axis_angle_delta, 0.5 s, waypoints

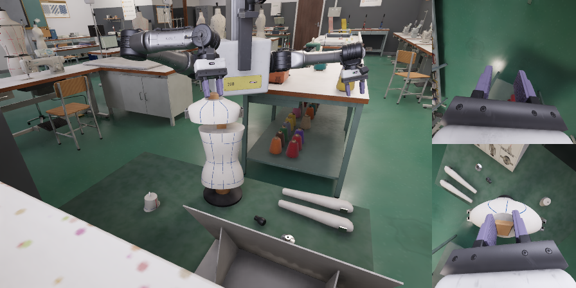R 558 -255 430, 41 2 -91, 6 -100 0, 32. L 403 422 334, 25 13 -96, -44 -86 -24, 43. Base. Camera 1317 -409 647, -87 18 -46, 22 98 -3

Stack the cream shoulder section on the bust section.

right position: -0.4 2.6 -1.0; rotation: -0.04 0.03 1.00 1.4; gripper: 0.0
left position: 0.0 0.0 0.0; rotation: -0.06 0.61 -0.79 0.1
base: 0.0 0.0 0.0
